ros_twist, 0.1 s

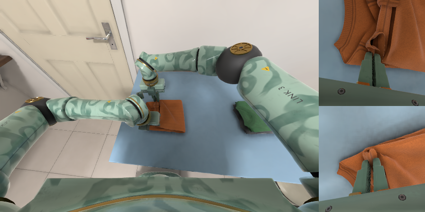R 511 15 51, -6 -16 -98, -12 -98 17, 7. L 374 34 50, 26 -21 -94, -14 -97 18, 2. Base. Head 0 56. Camera 159 0 507, 56 0 -83, 0 -100 0

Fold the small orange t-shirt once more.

right_twist: {linear: {x: -0.010, y: 0.001, z: -0.011}, angular: {x: -0.04, y: 0.00, z: 0.04}}
right_gripper: {position: 0.006}
left_twist: {linear: {x: -0.012, y: 0.005, z: -0.007}, angular: {x: 0.00, y: 0.05, z: 0.04}}
left_gripper: {position: 0.004}
cmd_vel: {linear: {x: 0.000, y: 0.000}, angular: {z: 0.00}}
head: {pan: 0.00, tilt: 0.00}
